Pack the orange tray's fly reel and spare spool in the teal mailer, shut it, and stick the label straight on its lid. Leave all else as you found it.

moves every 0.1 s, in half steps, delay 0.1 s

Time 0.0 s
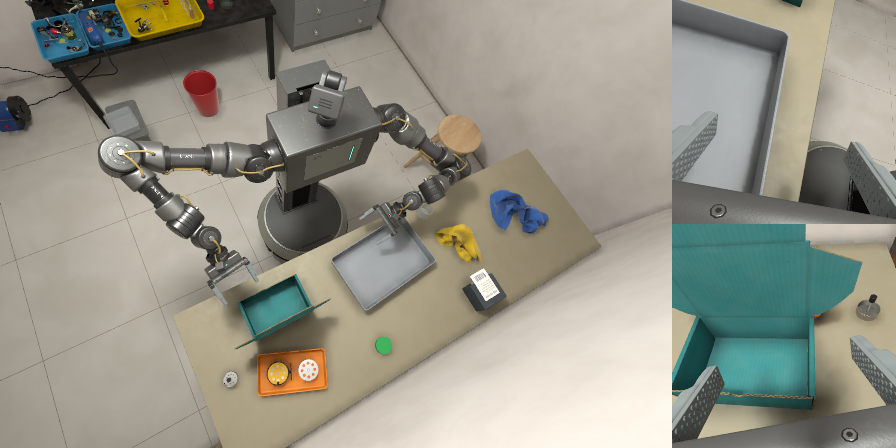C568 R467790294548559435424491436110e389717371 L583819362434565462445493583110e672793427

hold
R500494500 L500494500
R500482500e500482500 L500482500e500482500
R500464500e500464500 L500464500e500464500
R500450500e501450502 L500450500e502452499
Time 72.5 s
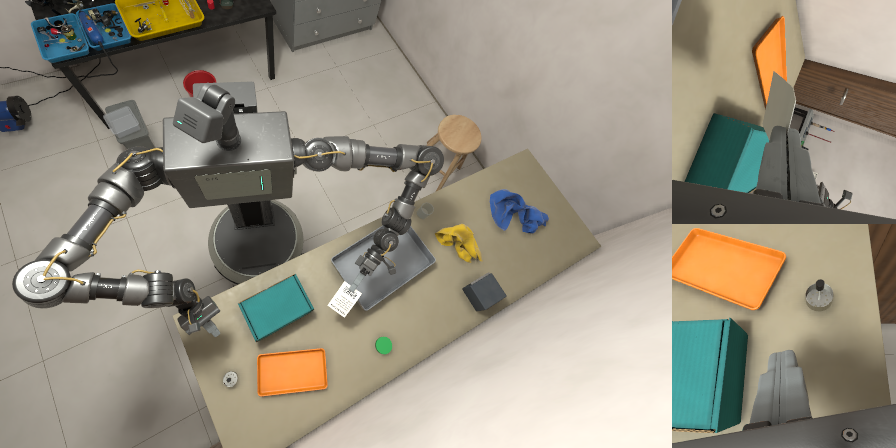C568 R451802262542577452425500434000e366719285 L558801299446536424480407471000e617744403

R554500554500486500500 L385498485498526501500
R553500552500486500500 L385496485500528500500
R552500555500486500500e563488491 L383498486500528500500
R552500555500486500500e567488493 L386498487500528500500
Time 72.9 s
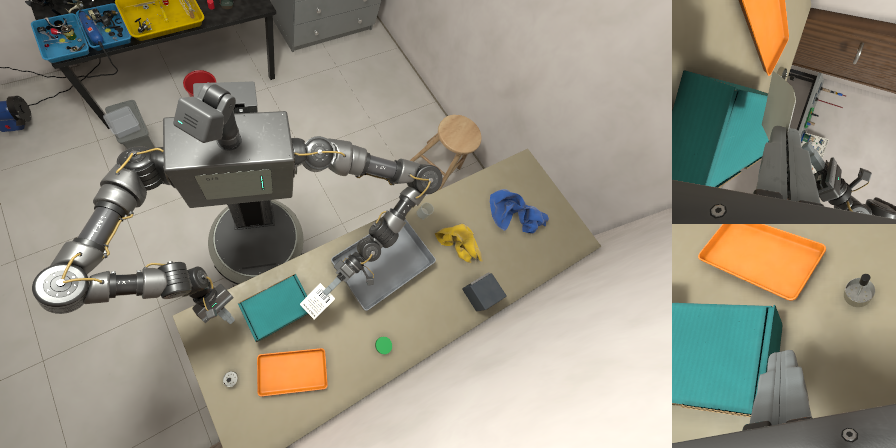C568 R461802273547577456432500427000e377718282 L534800295432535435475406476000e616750387

R553500552500488500500e569490494 L389498490500526500500
R553500552500488500500e567494495 L394498490500524500500
R546500545500488500500e560494499 L415498493500520500500
R537500537500490500500 L442500497500514500500
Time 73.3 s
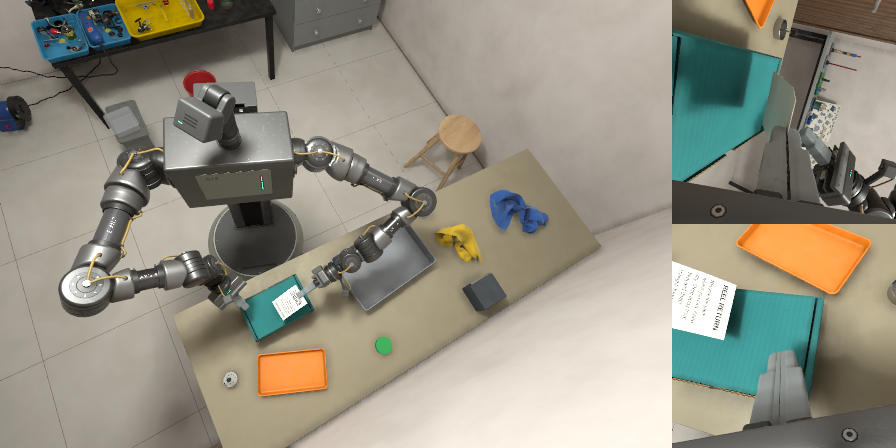C568 R472802284550577460439500421000e392716281 L511800293421535449471406481000e611755368

R519498523 L472500501
R508498509
hold
hold
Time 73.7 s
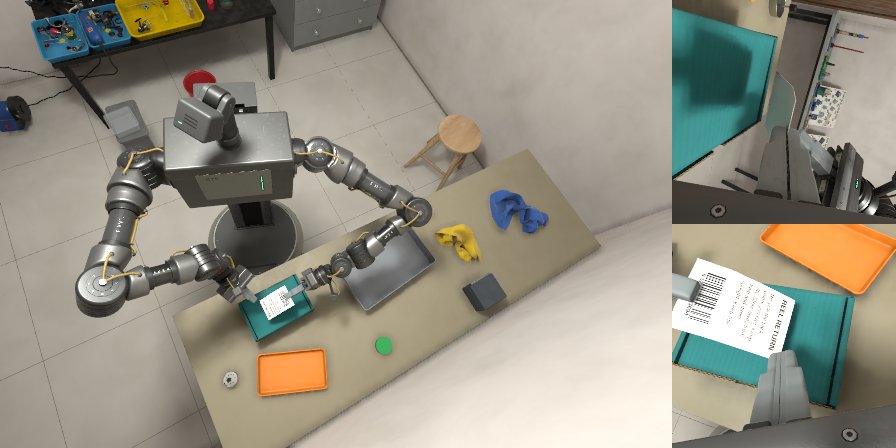C568 R477802289552577463442500419000e399715281 L504800292418535454470406483000e608757361

L499500498
hold
L499506496
L497520490498500501500
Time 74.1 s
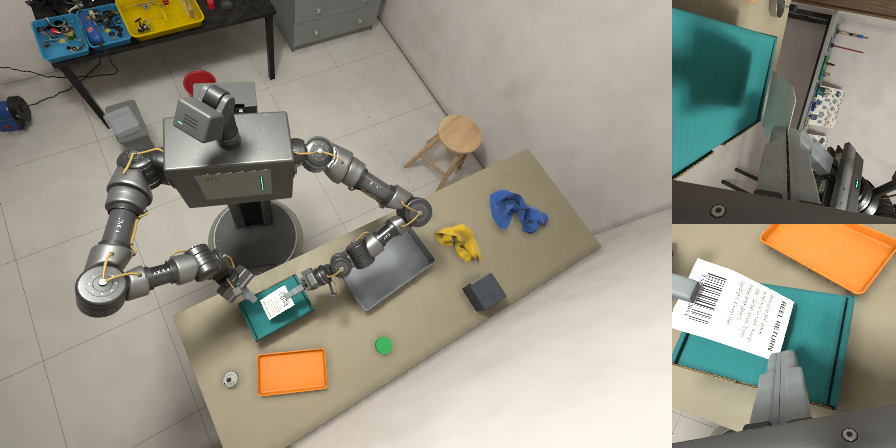C568 R477802289552577463442500419000e399715281 L504800292418535454470406483000e608757361

R506506495 L494534490
R518514484 L492542491500502500500
R529522475 L495542494502500496500
R533524471 L499538498503500492500
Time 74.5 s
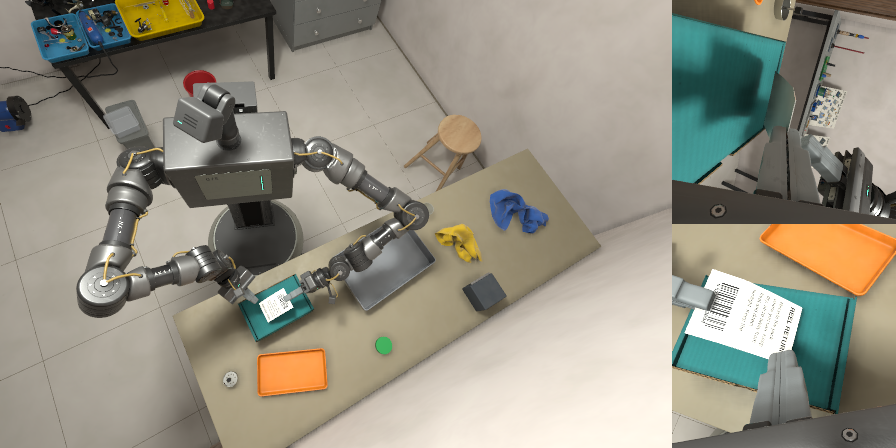C568 R479803288552577463442500419000e399717281 L503806290418534454470406483000e606761359

R535526470500500497500 L503534500507500486500
R535530473 L504532502510500484500
R527536479 L504532502510500481500
R518544487 L504530505510500481500
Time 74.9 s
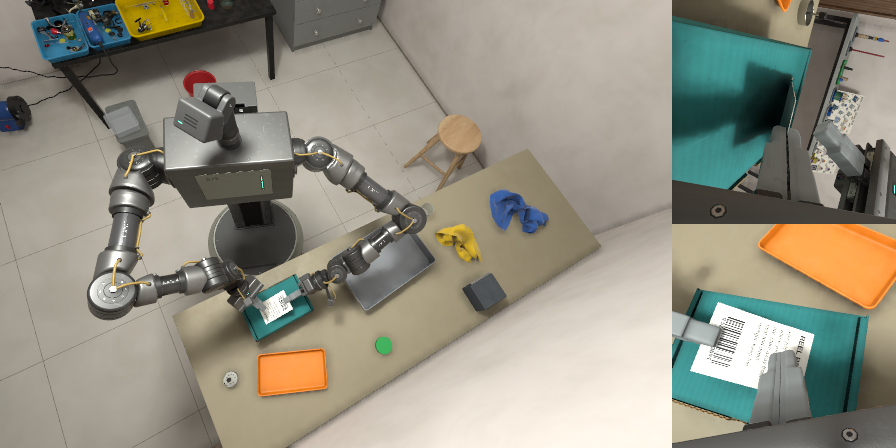C568 R486809282553576463442500419000e401724280 L503814290421543456463410479000e605762357

R509546495 L505522503508500485500
R503542500e506532498
R500534500e503524500 L501502502
R501526502e502522499
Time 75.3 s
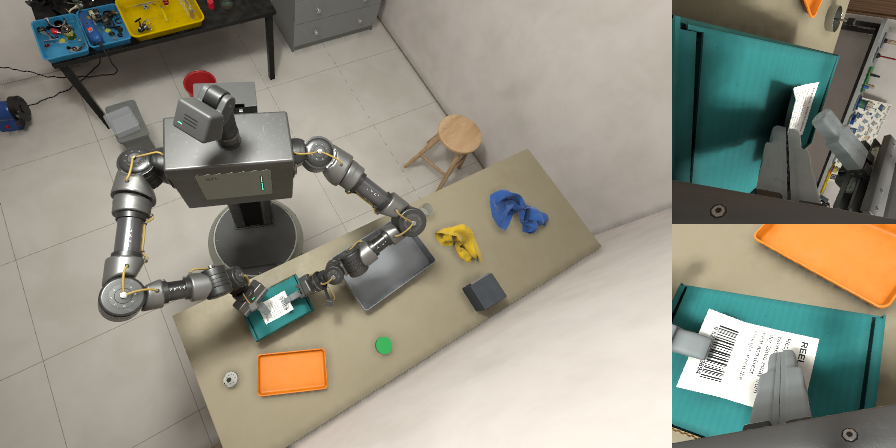C568 R488818280553576463442500419000e403733279 L504818291426552458454415474000e604760354

R501518502e500518497
Re500510500
hold
L500502500
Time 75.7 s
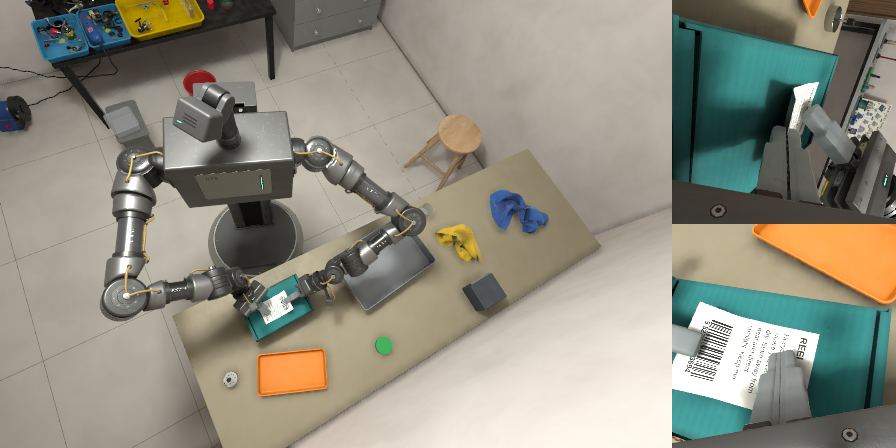C568 R489820280553576462442500419000e403735279 L504818291426552458454415475000e604760354

hold
L500500500502500499510
hold
hold
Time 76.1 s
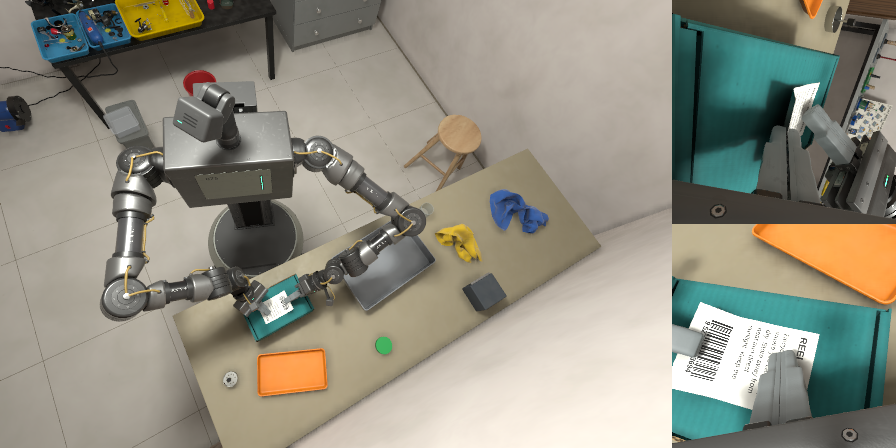C568 R489820280553576462442500419000e402735279 L504818291426553458454415475000e604760354

R500510500
L510498505
L523492512e513486518
L537482519e523476533
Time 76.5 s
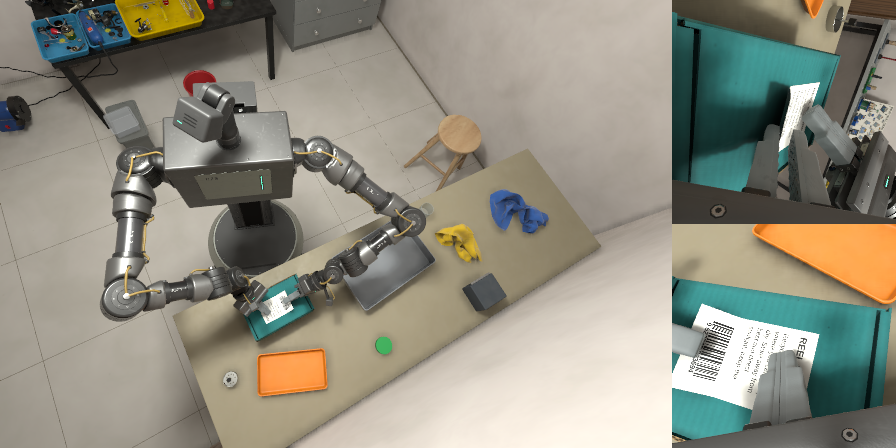C568 R489821280553576462442500419000e402736279 L504818291426553458453415474010e604760354

L544472521e528468542
L550458525500502500500
L565438526496502495500
R501502502 L571440521490506482540
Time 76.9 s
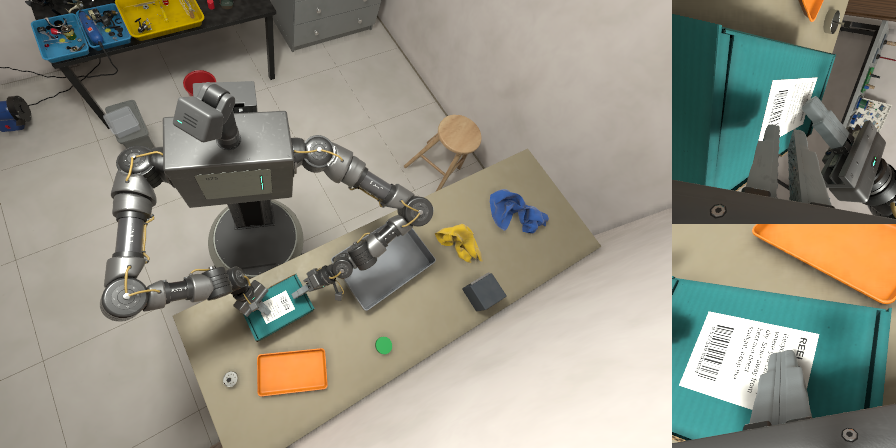C568 R489821280553576462442500419000e402736279 L512812296426553458453415475010e609754362

R505488503 L570460506481510466540
R520478512 L566480491475514455540
R538480520 L564488485474514451540
R542496525 L562490487473514450540
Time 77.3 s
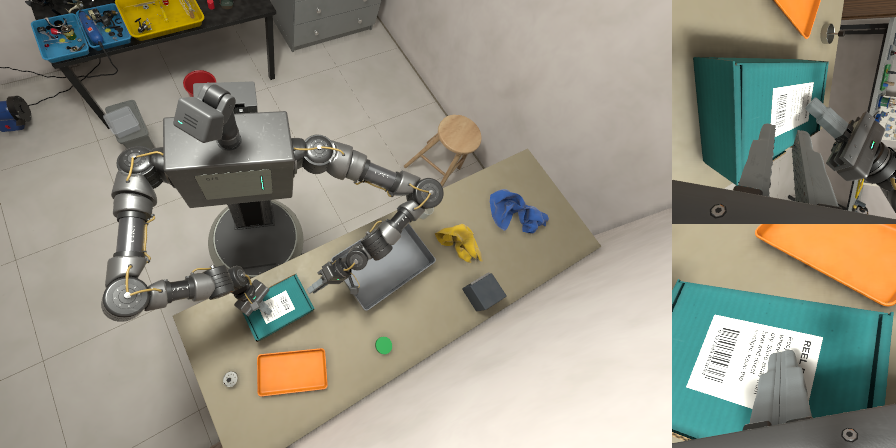C568 R490818281553576463442500419000e405733279 L527803298436562455436424488024e614744372

R531512518 L563490488471514451540
R515520508 L564490485471514451540
R504522502 L562488484473514450533
R500516500 L559486483473514450500
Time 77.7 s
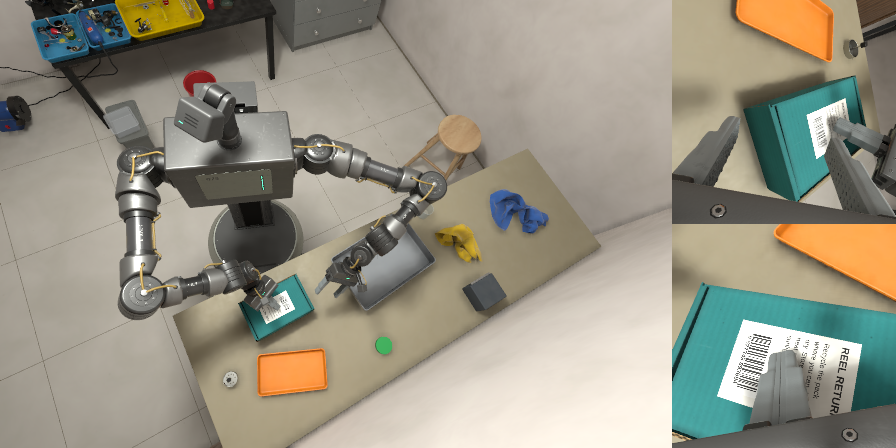C568 R497820285553576463442500419000e413735280 L540801295455572448413451508082e615740375

L562486484473514450500e502484512
R500502503 L561488485475512455500e503486516
R504488505 L552490487479510463500
R519478513 L535492491485508473500
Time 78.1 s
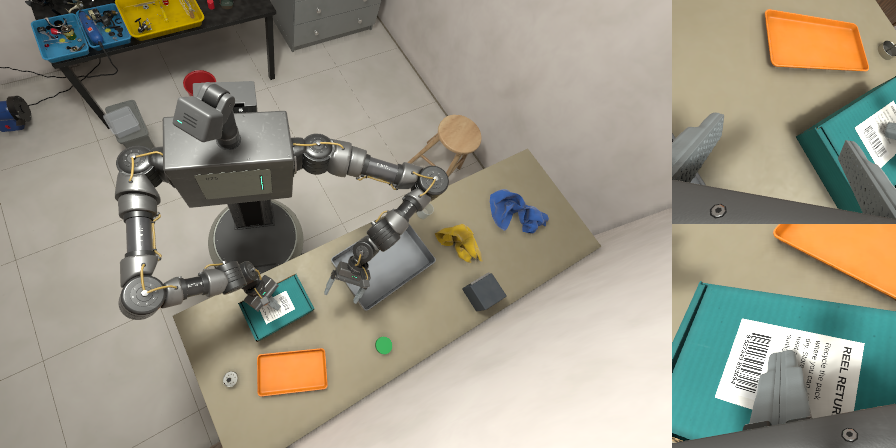C568 R497820285553576462442500419000e413736280 L553798292474574437404486523100e615737377

R537478521
R542494525e554490514 L503498500497500497500
R533512517
R516522507
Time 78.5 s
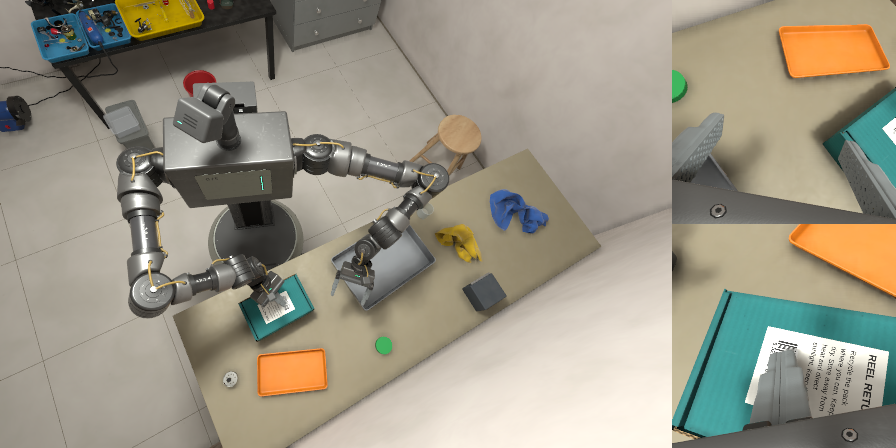C568 R503817289553576463442501419000e420733282 L557797291481572433404500527100e616737379

R504522502
R498516501
hold
hold
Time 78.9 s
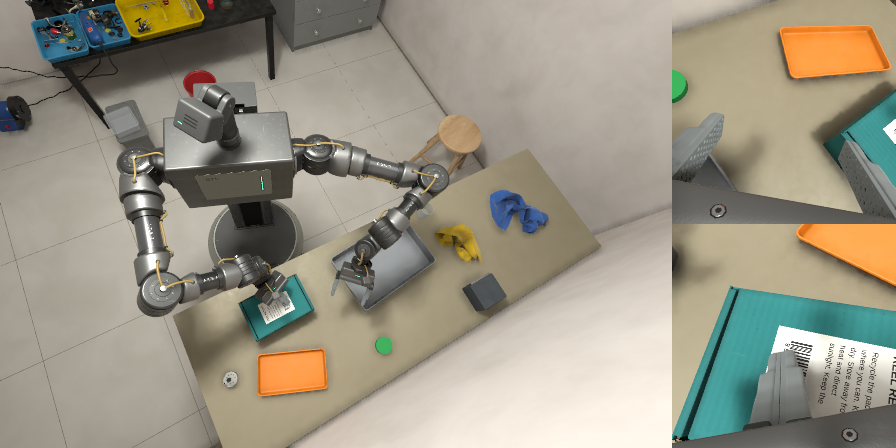C568 R505821290553576462442501419000e423736283 L557797291481572433404500527100e616737379

hold
hold
hold
R497488500
R492464499501498502540
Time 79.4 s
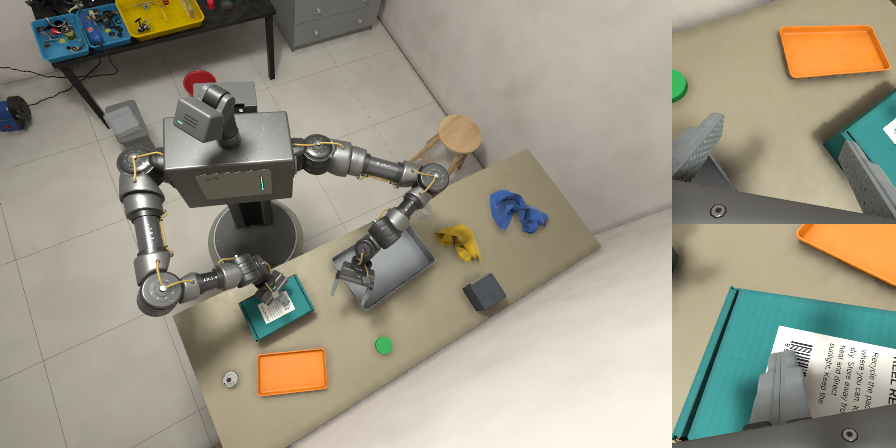C568 R505821290553576462442500419000e423736283 L557797291481572433404500527100e616737379

R474444491500496500540
R449442483500494500540
R423446474499492498540
R409452467499492496540e375468486
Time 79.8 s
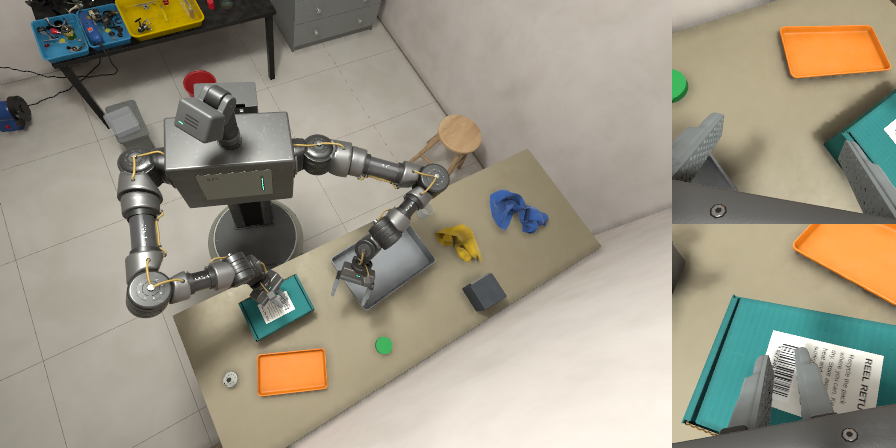C568 R500812288554576464444500417027e416728282 L557798291481572433404499527100e616737379

R402456465499492496540e360476493
R403456467497490497540e356480504
R405456465497490497540e355484515
R405456465497490497500e355486527
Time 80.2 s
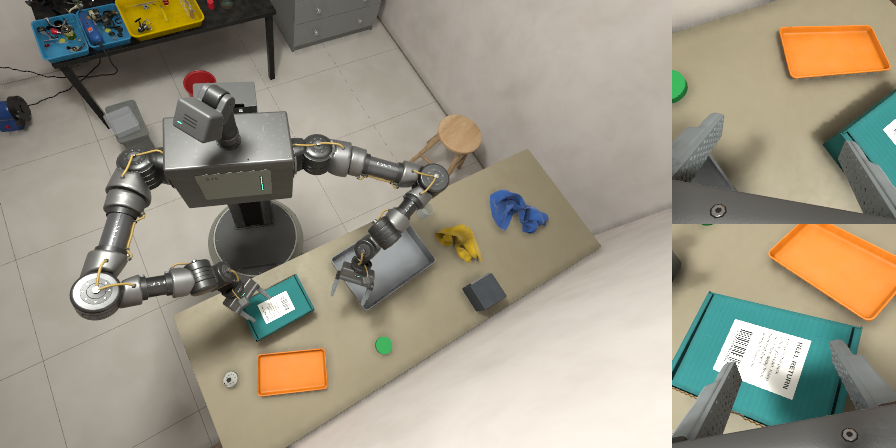C568 R481802281558574466449500414085e389723280 L557798291481572433404500527100e616737379

R406458467500490497500
R407460468500490497500
R427468473499494498500
R450476482499496498500
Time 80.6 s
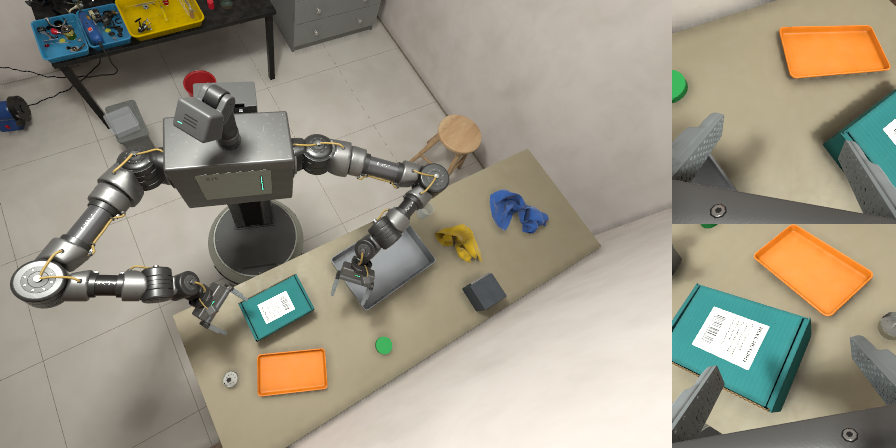C568 R462793274562572470455501411110e360720287 L557797291481572433404500527100e616737379

R478488493
R493496498
R500500500500500500500
hold
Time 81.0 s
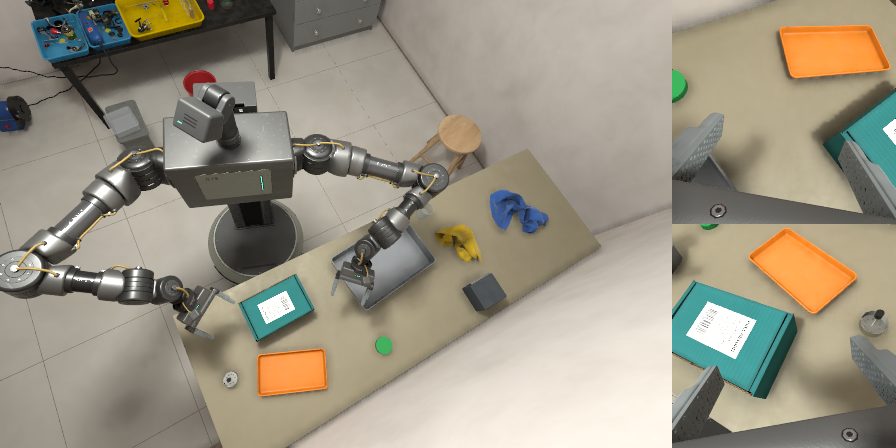C568 R455790272563572470457501410110e352720291 L557797291481572433404500527100e616737379

hold
hold
hold
hold
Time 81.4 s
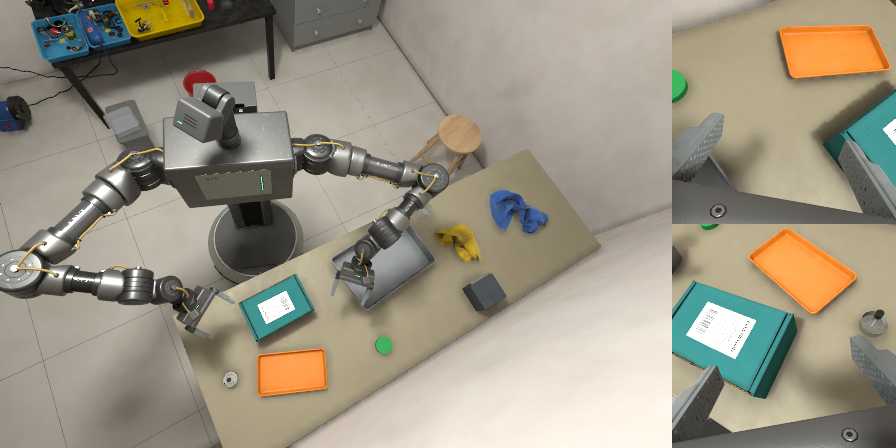C568 R455790272563572470457501410110e352720291 L557797291481572433404500527100e616737379

hold
hold
hold
hold
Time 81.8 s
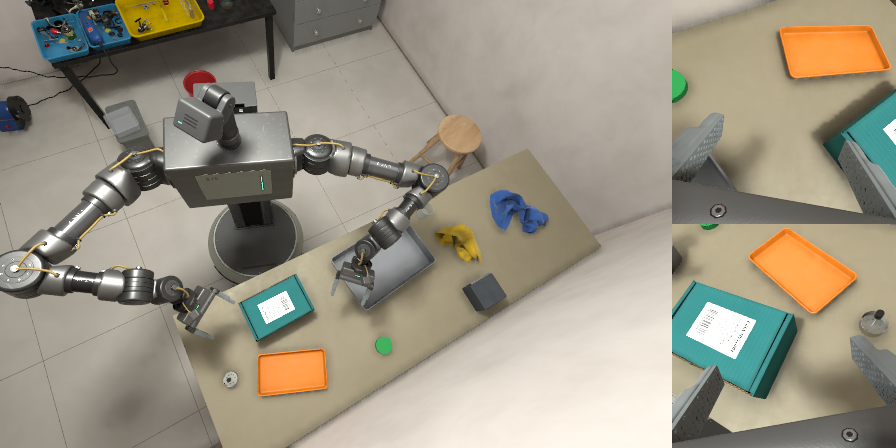C568 R455790272563572470457501410110e352720291 L557797291481572433404500527100e616737379

hold
hold
hold
hold
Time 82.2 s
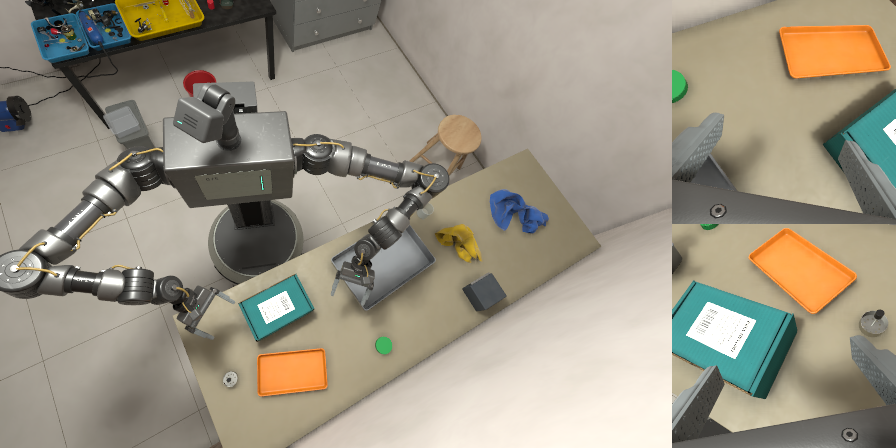C568 R455790272563572470457501410110e352720291 L557797291481572433404500527100e616737379

done
